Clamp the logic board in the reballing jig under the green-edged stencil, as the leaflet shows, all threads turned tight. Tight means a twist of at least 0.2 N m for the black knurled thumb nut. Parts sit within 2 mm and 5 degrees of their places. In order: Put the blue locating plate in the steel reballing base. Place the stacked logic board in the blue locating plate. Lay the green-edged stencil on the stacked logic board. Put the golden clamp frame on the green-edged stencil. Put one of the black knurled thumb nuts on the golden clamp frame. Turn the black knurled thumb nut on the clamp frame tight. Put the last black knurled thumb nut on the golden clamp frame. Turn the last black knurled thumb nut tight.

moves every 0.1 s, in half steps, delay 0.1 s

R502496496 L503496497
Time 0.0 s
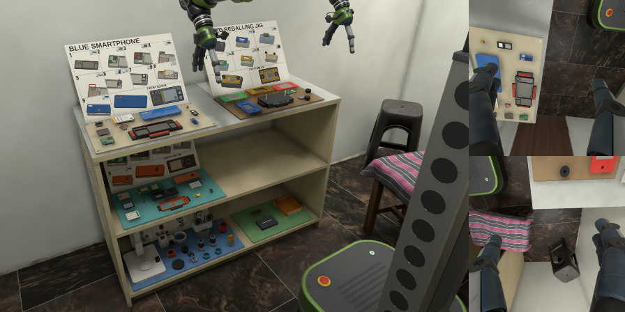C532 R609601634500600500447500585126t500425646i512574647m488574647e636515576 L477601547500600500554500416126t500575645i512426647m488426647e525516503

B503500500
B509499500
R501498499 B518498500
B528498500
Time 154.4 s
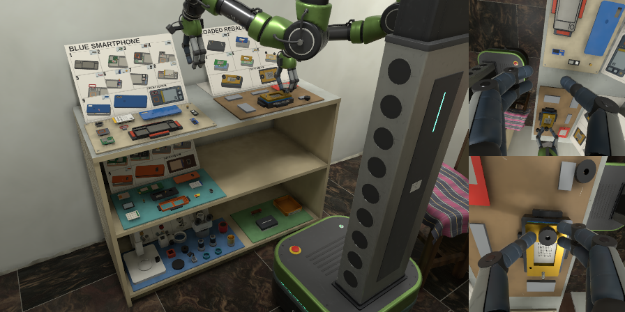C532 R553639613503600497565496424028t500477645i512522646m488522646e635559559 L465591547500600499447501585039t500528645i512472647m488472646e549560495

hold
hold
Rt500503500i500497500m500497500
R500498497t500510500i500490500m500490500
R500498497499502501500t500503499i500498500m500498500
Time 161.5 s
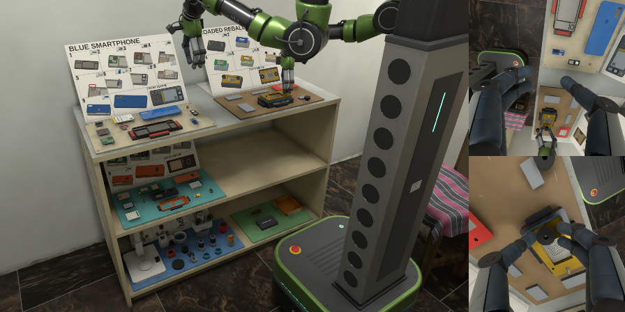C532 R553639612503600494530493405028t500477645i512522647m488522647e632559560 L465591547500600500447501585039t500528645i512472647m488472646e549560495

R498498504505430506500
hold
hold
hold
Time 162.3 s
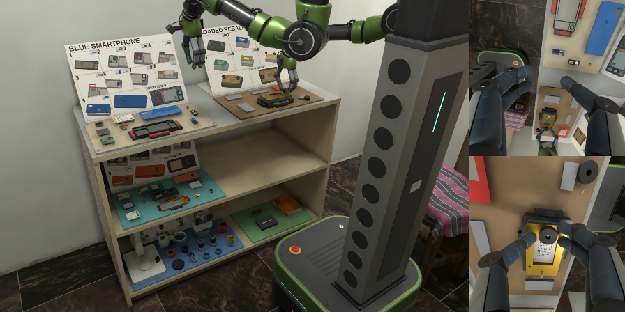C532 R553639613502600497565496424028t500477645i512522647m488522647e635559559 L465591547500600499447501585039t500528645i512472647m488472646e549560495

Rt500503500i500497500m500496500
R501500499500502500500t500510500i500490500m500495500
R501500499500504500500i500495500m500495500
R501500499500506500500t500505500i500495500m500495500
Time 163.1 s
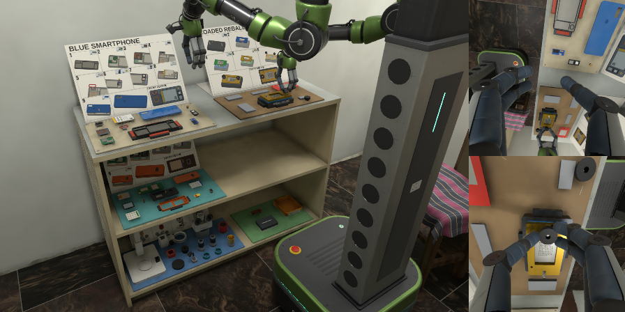C532 R553639613502600496557496418018t500482645i512516647m488517646e634559559 L465591547500600499447501585039t500528645i512472647m488472646e549560495

R504498499499598499500t500513495
R504498499500624500500i500491497
R504498499501638499500m500493498
R506498497501646499500
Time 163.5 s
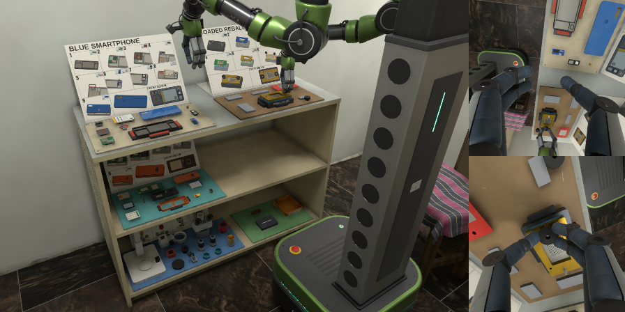C532 R553639613499600494490494401017t500482645i512516646m488516646e628558561 L465591547500600499447501585039t500528645i512472647m488472646e549560495

R503498497501648499500
R503498497501650499500
R503498497500650497500
R503498497500648497500
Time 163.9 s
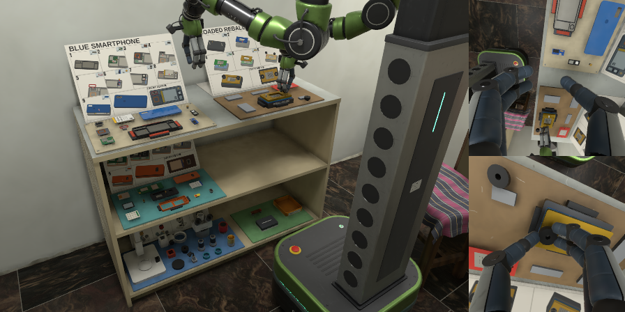C532 R554639613495600497427494432017t500482645i512515646m488516646e617554567 L466591547500600499447501585039t500528645i512472647m488472646e549560495

R502498496499648496500
R502498496497648497500
R502496496499648499500
R502496496499648499500
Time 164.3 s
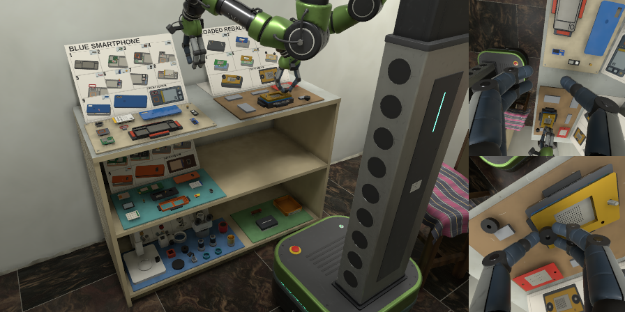C532 R554639613495600501400495508016t500482645i512515646m488516646e609550574 L465591547500600499447501585039t500528645i512472647m488472646e549560495

R500496497497650500500
R500496497497650500500
R499498499497650500500
R499498499497648500500
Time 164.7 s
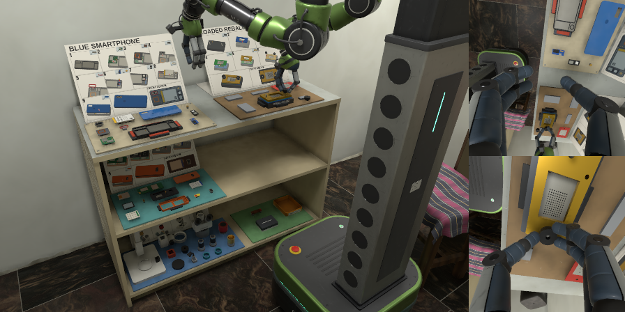C532 R554639612497600505439494579016t500482645i512516646m488516646e610549578 L465591547500600500447501585039t500528645i512472647m488472646e549560495

R499496499496648501500
R500496500497650503500
R500498500497650503500
R500498500499650501500
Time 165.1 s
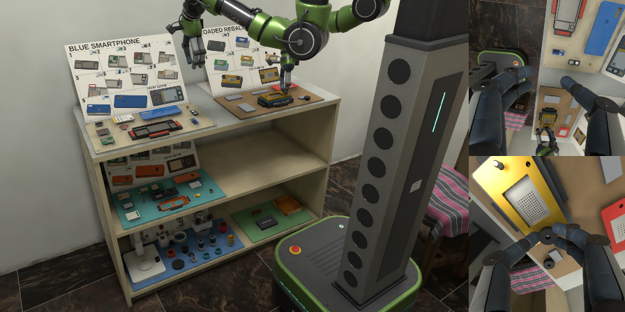C532 R553639612502600505517495598017t500482645i512516646m488516646e618553575 L465591547500600500447501585039t500528645i512472647m488472646e549560495

R500496500500648503500
R501496501500648503500
R501496501500650503500
R501498501500648503500
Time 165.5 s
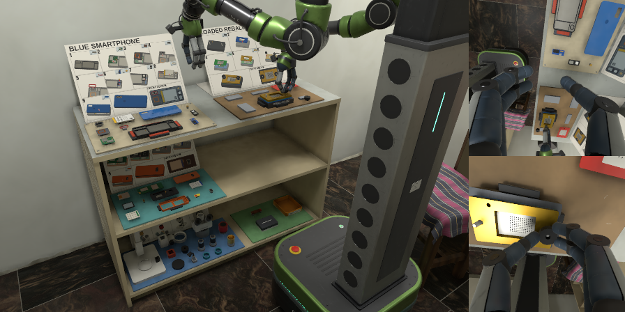C532 R553639612506600502589494545017t500482645i512516646m488516646e628557567 L465591547500600499447501585039t500528645i512472647m488472646e549560495

R501498501501642504500
R501496501501632504500
R501496501503604506500
hold
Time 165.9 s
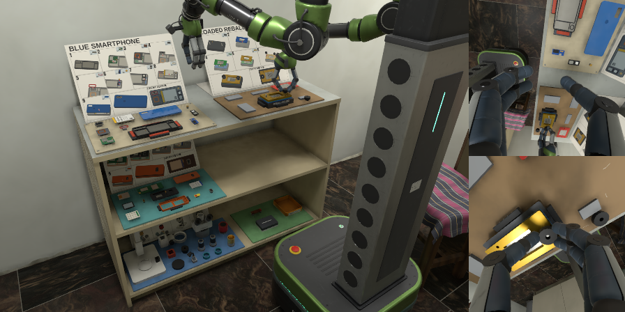C532 R553639613505600498598494483017t500482645i512516646m488516646e634559561 L465591547500600499447501585039t500528645i512472647m488472646e549560495

R501496499503530503500
hold
hold
hold
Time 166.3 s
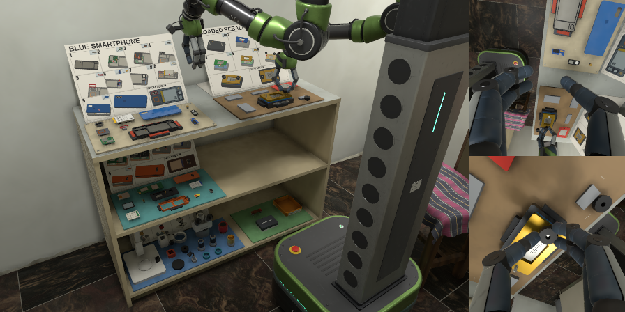C532 R553639613504600498595496470017t500482645i512516647m488516646e635559560 L465591547500600499447501585039t500528645i512472647m488472646e549560495

hold
R503496500500496500500t500509497i500494498m500495498
R503496500500486500500t500503499i500498499m500498499
R503496497500460500500t500499500i500501500m500501500
R503496497500428500500t500498500i500502500m500502500
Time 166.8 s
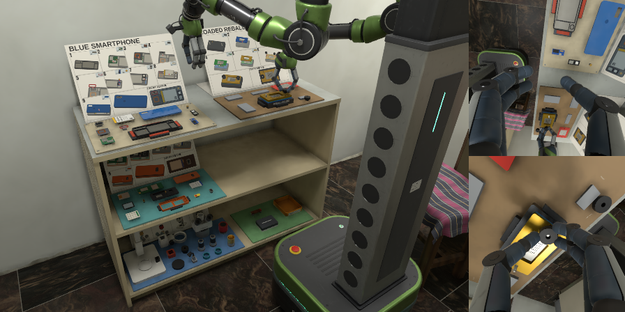C532 R553639613504600498597496474018t500482645i512517647m488517646e635559560 L465591547500600499447501585039t500528645i512472647m488472646e549560495

R503496497500392500500t500497500i500503500m500504500
R501496499500366500500t500497500i500504500m500504500
R500496497499350501500
R499496499498342504500t500499499
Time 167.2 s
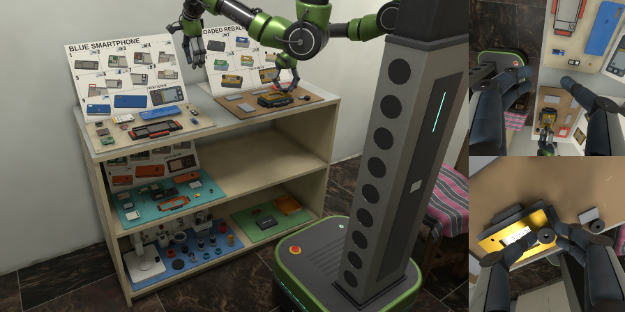C532 R553639612506600502594494533026t500477646i512520647m488521646e630558566 L465591547500600500447501585039t500528645i512472647m488472646e549560495

R500496497497340503500i500502500m500501500
R500496497499340501500t500499500m500501500
R503496497497340500500
R504498496499340499500
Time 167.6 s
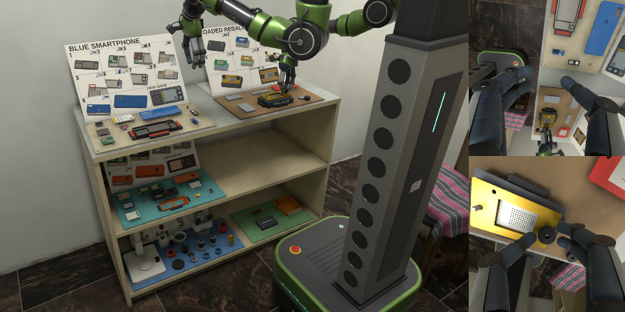C532 R553639613501600506533494594028t500477645i512522647m488522646e620554574 L465591547500600499447501585039t500528645i512472647m488472646e549560495

R506498497497340497500
R506498497499340496500
R504496499499340496500
R504496499500340497500
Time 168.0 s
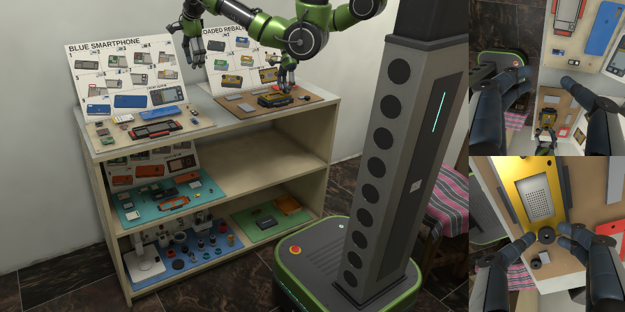C532 R553639613496600504438494578029t500476645i512522647m488522646e610549578 L465591547500600499447501585039t500528645i512472647m488472646e549560495

R506496500500340497500
R506498500503340497500
R504498502503340497500
R504498502503340497500
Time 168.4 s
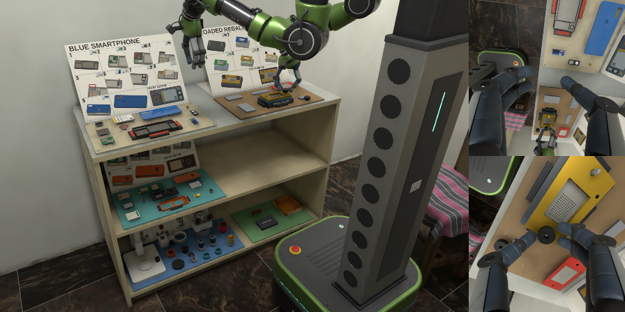C532 R553639613494600500401494512029t500476645i512522647m488522646e609550573 L465591547500600499447501585039t500528645i512472647m488472646e549560495

R504498502503338497500
R503498503504338499500
R503498503504338499500
R503498503504340502500
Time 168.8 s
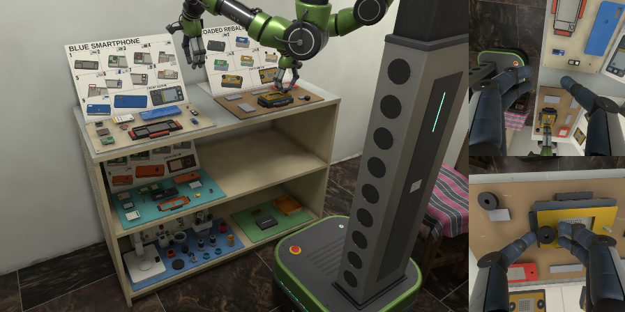C532 R553639613497600495437494422029t500476645i512522647m488522646e618555566 L465591547500600500447501585039t500528645i512472647m488472646e549560495

R501498501504340502500
R501500501504340502500
R499500501503348503500
R499500501504360504500
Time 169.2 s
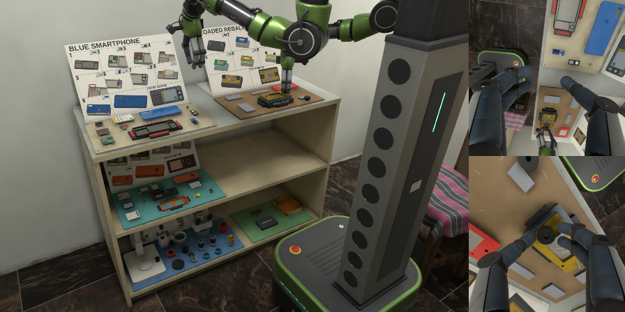C532 R553639612503600494521493402029t500476645i512522647m488522646e630558561 L465591547500600500447501585039t500528645i512472647m488472646e549560495

R497498503505388506500
R498498504505430506500
hold
hold
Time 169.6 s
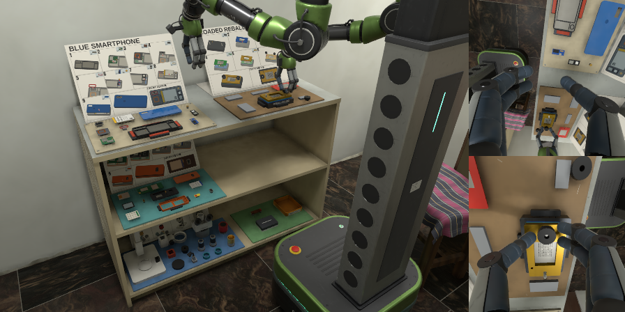C532 R553639613503600497563495423029t500476645i512522647m488522646e635559559 L465591547500600499447501585039t500528645i512472647m488472646e549560495

hold
R501498499
hold
Rt500504500i500495500m500496500
Rt500511500i500494500m500490500
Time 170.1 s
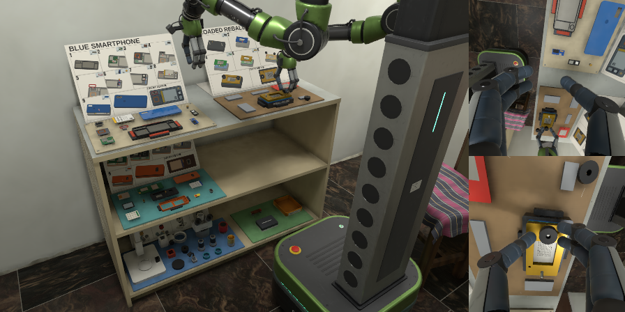C532 R553639613503600497565496425029t500476645i512522647m488522646e635559559 L465591547500600499447501585039t500528645i512472647m488472646e549560495

R504500499499502499500i500494500m500493500
R504500499499504499500t500505500i500494500m500495500
R504500499500506500500t500503499i500497499m500497499
R503500497500510500500t500507496i500494497m500494497
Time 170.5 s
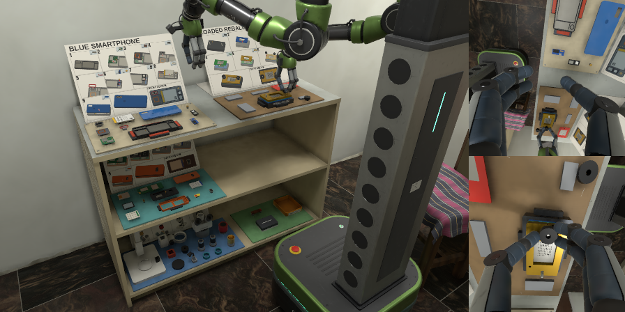C532 R553639613503600497564496423019t500482646i512517648m488517647e635559559 L465591547500600499447501585039t500528645i512472647m488472646e549560495

R501500499500516500500t500512494i500492496m500490496
R503500500500538500500t500512495i500493497m500492497
R503498500499566501500t500512496i500493498
R504498499499598501500t500512496m500491497
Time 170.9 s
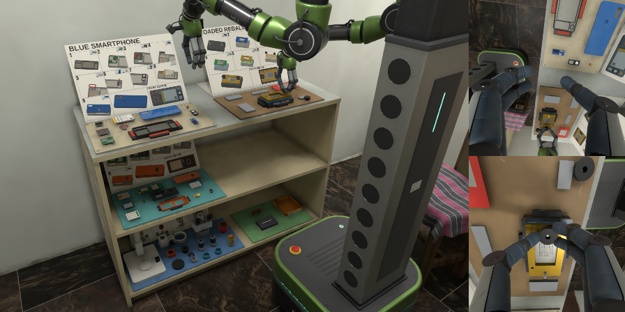C532 R553639613502600496554495416017t500482645i512516646m488516646e633559559 L465591547500600499447501585039t500528645i512472647m488472646e549560495

R504498499500622500500
R504498499501638499500
R504498499501646499500
R503498497501648499500
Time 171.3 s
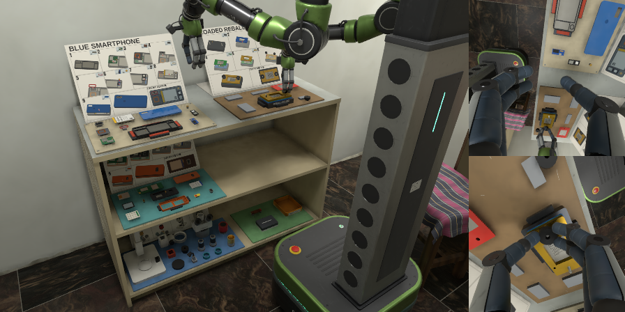C532 R553639613499600494490494401016t500482645i512516646m488516646e625557562 L465591547500600499447501585039t500528645i512472647m488472646e549560495

R503498497501648499500
R503498497500648497500
R503498497500648497500
R503498497497648497500
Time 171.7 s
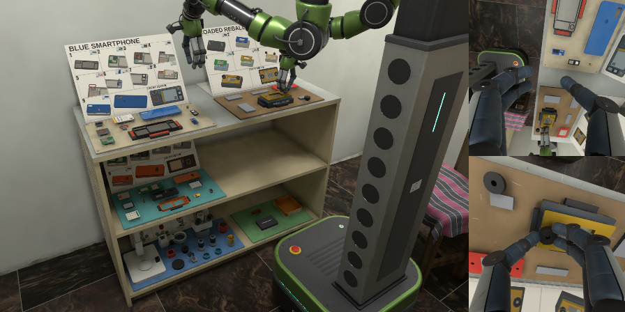C532 R554639613495600498414494449016t500482645i512516646m488516646e614553568 L466591547500600500447501585039t500528645i512472647m488472646e549560495

R502498496497648497500
R502498496497648497500
R502498496499648499500
R500496497497648500500
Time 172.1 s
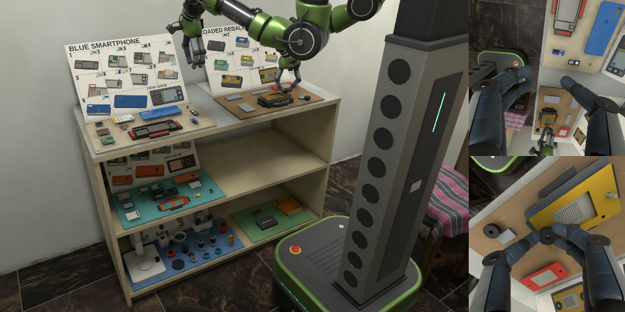C532 R554639612495600503404495529016t500482645i512516646m488516646e608549575 L465591547500600500447501585039t500528645i512472647m488472646e549560495

R500496497497648500500
R500498497496650501500
R499498499496650501500
R500498500497650503500
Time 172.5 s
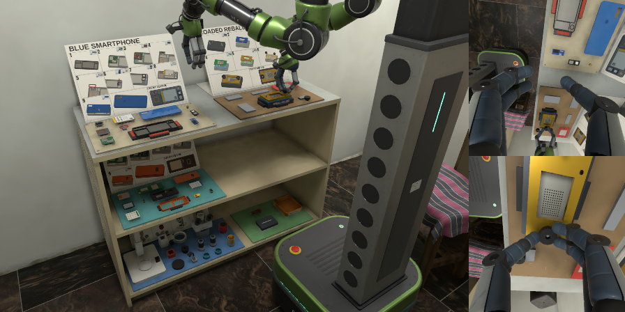C532 R553639612499600505457495590016t500482645i512516646m488516646e611550578 L465591547500600500447501585039t500528645i512472647m488472646e549560495

R500496500499648501500
R500496500499648501500
R500498500497650503500
R500498500498650504500
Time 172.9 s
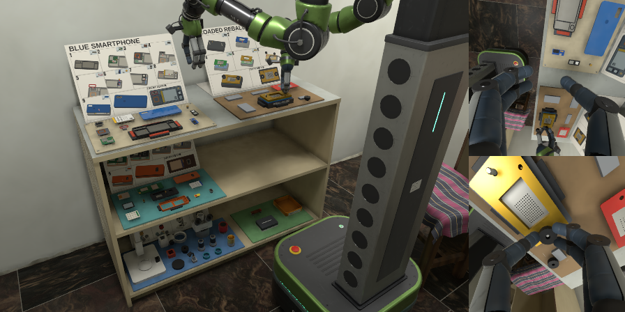C532 R553639612503600505537494593016t500482645i512516646m488516646e621554574 L465591547500600500447501585039t500528645i512472647m488472646e549560495

R501498501500650503500
R501496501500650503500
R501496501501648504500
R503498500501642504500
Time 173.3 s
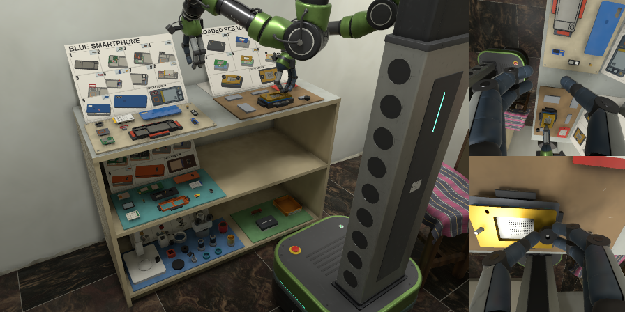C532 R553639613507600501593494535016t500482645i512516646m488516646e630558566 L465591547500600500447501585039t500528645i512472647m488472646e549560495

R503498500503634506500
R501496501503604506500
hold
R501496499503528503500
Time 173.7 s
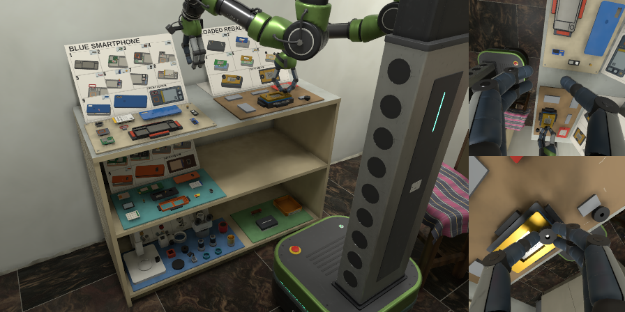C532 R553639613505600498597495477016t500482645i512516646m488516646e635559560 L465591547500600499447501585039t500528645i512472647m488472646e549560495

hold
hold
hold
hold
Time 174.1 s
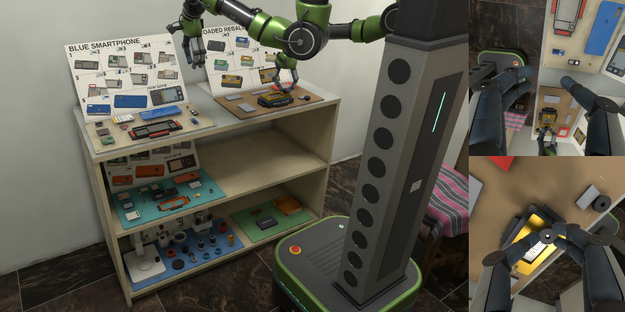C532 R553639613504600498595495470016t500482645i512516646m488516646e635559560 L465591547500600499447501585039t500528645i512472647m488472646e549560495

R501496499500496500500t500508497i500496498m500495498
R501496499500488500500t500502500i500499500m500499500
R501496499500460500500t500499500i500501500m500501500
R503496497500428500500t500498500i500502500m500502500
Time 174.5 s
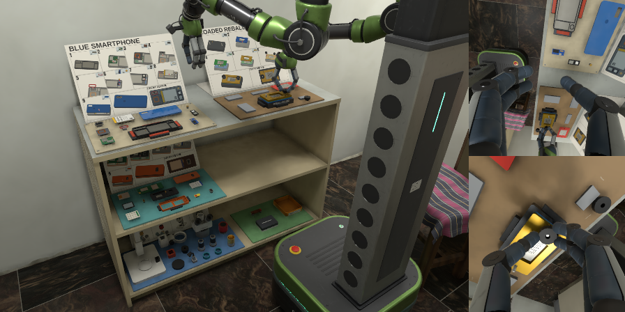C532 R553639613505600499598495482020t500480646i512517647m488517647e635559560 L465591547500600499447501585039t500528645i512472647m488472646e549560495

R503496497500392500500t500497500i500503500m500504500
R501496499499364501500t500497500i500504500m500504500
R499496499499350501500t500497499
R499496499498342504500m500502500
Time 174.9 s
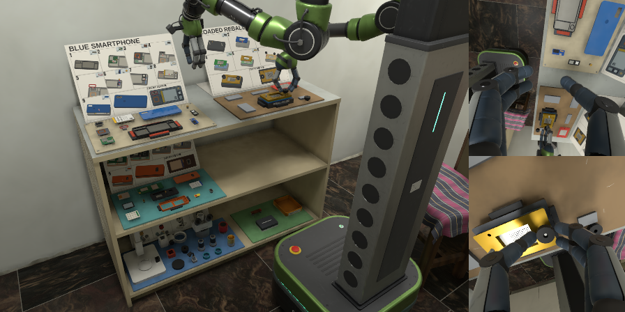C532 R553639612506600503585494553027t500476645i512521647m488521647e630558566 L465591547500600500447501585039t500528645i512472647m488472646e549560495

R499496499497340503500t500500499i500502500m500502500
R500496497497340503500t500501500
R501496499497340500500
R503496497499340499500
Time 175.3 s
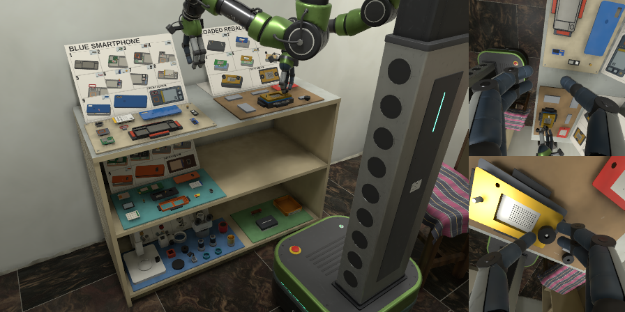C532 R553639613501600506523494597028t500477645i512522647m488522647e620554574 L465591547500600499447501585039t500528645i512472647m488472646e549560495

R504496499499340499500
R506496497500340497500
R504496499499340496500
R504496499500340497500
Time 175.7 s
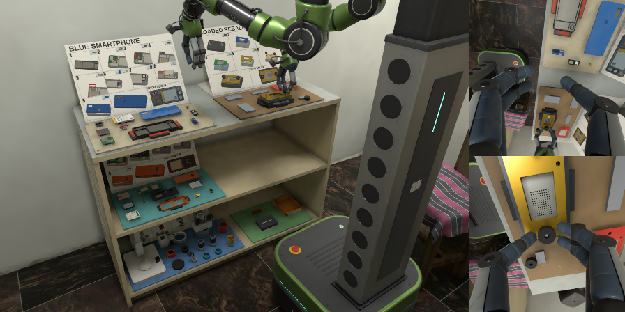C532 R553639613496600504438494578028t500477645i512522647m488522647e610549578 L465591547500600499447501585039t500528645i512472647m488472646e549560495

R506498500502340496500
R506498500502340496500
R504498502503340497500
R503498503503340497500
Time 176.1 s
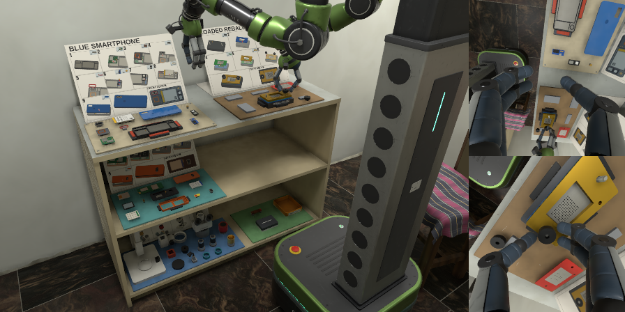C532 R553639613494600499401494490028t500477645i512522647m488522647e609550573 L465591547500600499447501585039t500528645i512472647m488472646e549560495

R504498502503340497500
R503498503504338499500
R503498503503338500500
R501498501503338500500
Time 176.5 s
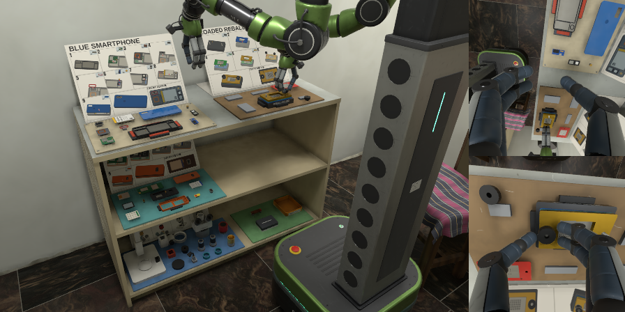C532 R553639613497600494446494416028t500477645i512522647m488522647e618555566 L465591547500600500447501585039t500528645i512472647m488472646e549560495

R501498501504340502500
R500498503504340502500
R500498503504350504500
R497498503504360504500
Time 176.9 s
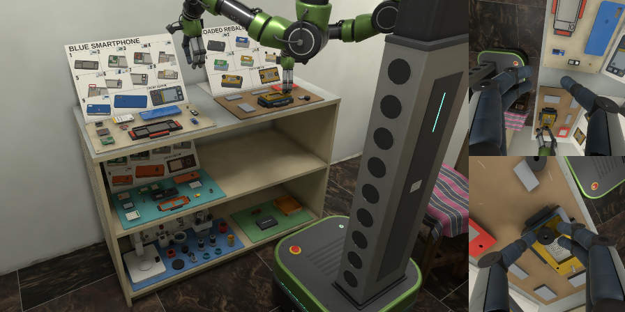C532 R554639612503600493521493402028t500477645i512522647m488522647e630558561 L465591547500600500447501585039t500528645i512472647m488472646e549560495

R497498503504388507500
R498498504504430507500
hold
hold
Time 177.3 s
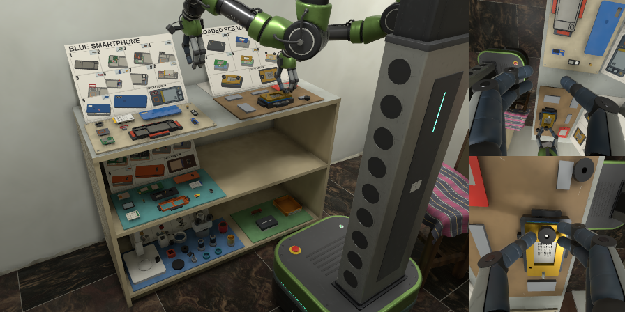C532 R553639613503600496565496424028t500477645i512522647m488522647e635559559 L465591547500600499447501585039t500528645i512472647m488472646e549560495

R500498500
hold
R501498499500500500500
hold
Rt500504500i500495500m500496500
R501500499t500510500i500494500m500490500
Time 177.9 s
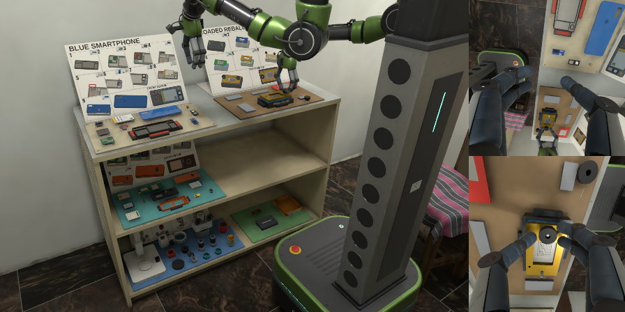C532 R553639613502600496565496424027t500478645i512521647m488522647e635559559 L465591547500600499447501585039t500528645i512472647m488472646e549560495

R501500499500502500500t500507500m500495500
Rt500499500i500494500m500494500
R503500497500504500500t500502499i500497499m500497499
R503500497500508500500t500508497i500495498m500494498
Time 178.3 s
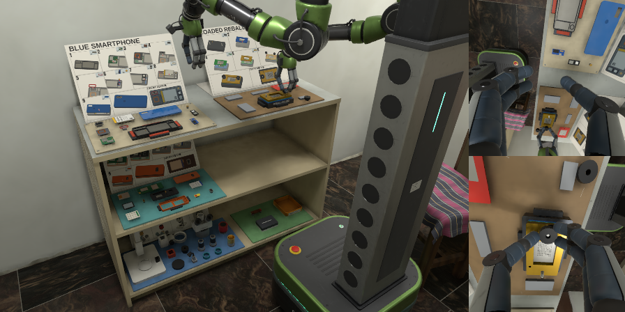C532 R553639613502600496564496423019t500481646i512517647m488516647e635559559 L465591547500600500447501585039t500528645i512472647m488472646e549560495

R501500499500518500500t500513496i500493497m500492497
R503500500500540500500t500514495i500492497m500491497
R503500500500566500500
R504500499499598499500
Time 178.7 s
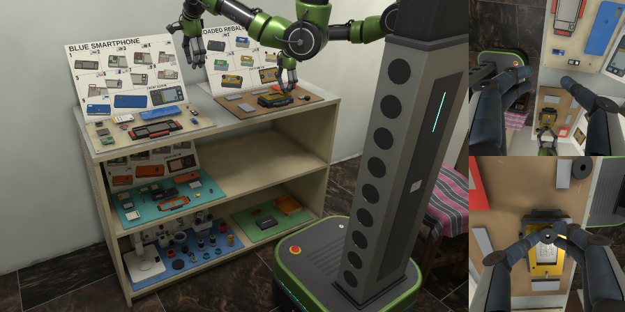C532 R553639613502600496549495413016t500483645i512516647m488516647e634559559 L465591547500600499447501585039t500528645i512472647m488472646e549560495

R504500499499624499500m500491496
R504500499501642499500
R506500497501650499500
R504500496503652497500
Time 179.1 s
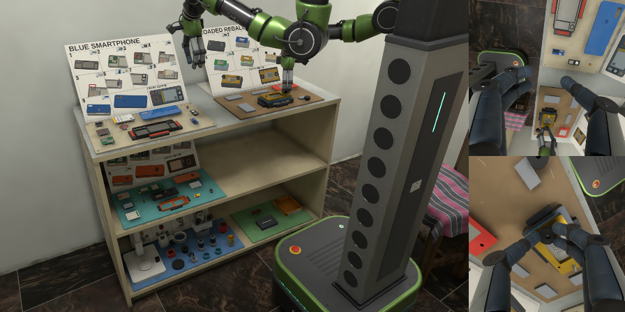C532 R553639613497600495468494405016t500482645i512516646m488516646e625557563 L465591547500600499447501585039t500528645i512472647m488472646e549560495

R504498496501652499500
R503498497500652497500
R503500497500652497500
R503498497497652497500
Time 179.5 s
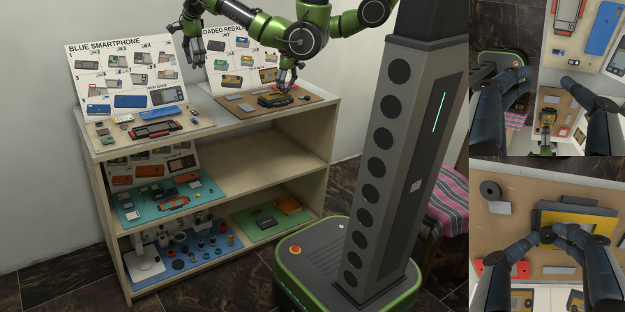C532 R554639613494600499408494461016t500483645i512516646m488516646e614553569 L466591547500600500447501585039t500528645i512472647m488472646e549560495

R502498496499652499500
R502498496499652499500
R500498497497652500500
R500498497497652500500
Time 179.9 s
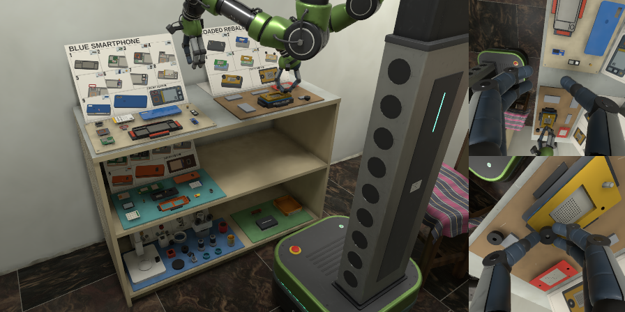C532 R554639612495600503406494534016t500483645i512516646m488516646e608549575 L465591547500600500447501585039t500528645i512472647m488472646e549560495

R500498497497650500500
R500498497497630500500
R501498499496602501500
R501498499496564501500
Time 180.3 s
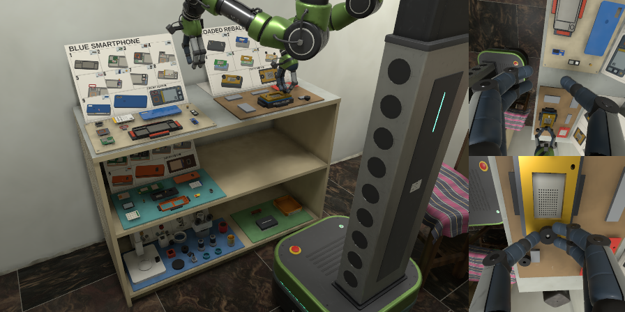C532 R553639612498600505454495588016t500483645i512516646m488516646e611549578 L465591547500600500447501585039t500528645i512472647m488472646e549560495

hold
R501500499499514501500
hold
hold
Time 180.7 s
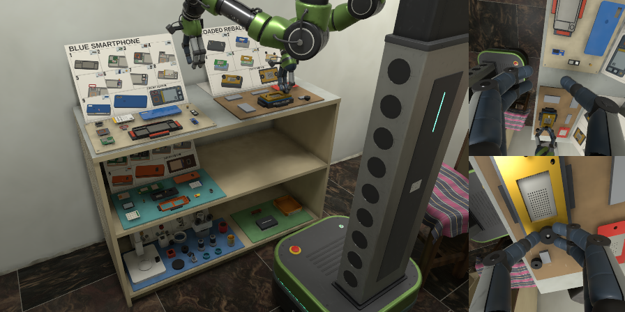C532 R553639612499600504467496594016t500483645i512516646m488517646e612550578 L465591547500600500447501585039t500528645i512472647m488472646e549560495

hold
Rt500519491i500486494m500484494
R501498499500502500500t500529484i500478490m500476490
R501498499500504500500t500531483i500476489m500474489
R503498500500508500500m500474488
R503498500500518500500
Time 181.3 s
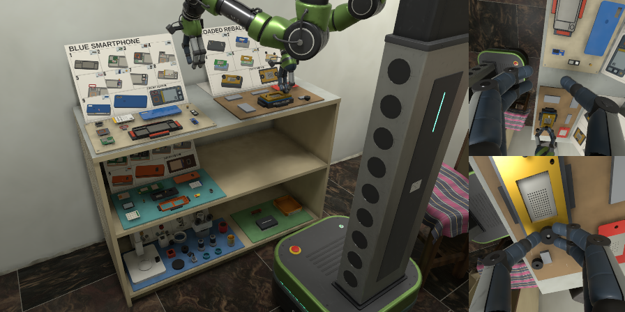C532 R553639612499600504469496595014t500484644i512516646m488516646e613550578 L465591547500600499447501585039t500528645i512472647m488472646e549560495

R501498501500528500500
R500498500500542500500
R500498500500552500500
R500498500501558501500
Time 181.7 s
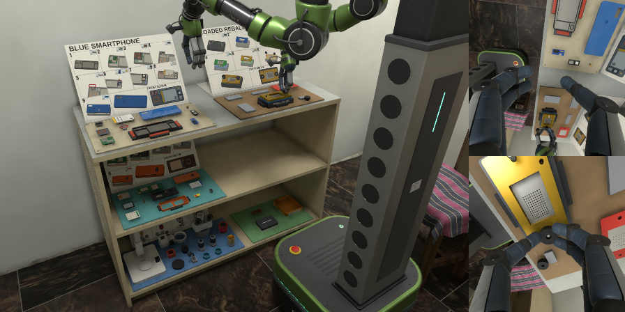C532 R553639612500600505488495599014t500484644i512516646m488516646e615551577 L465591547500600500447501585039t500528645i512472647m488472646e549560495

R501498501500560503500
R501498501499562501500
R501498501499562501500
R501498501500562500500
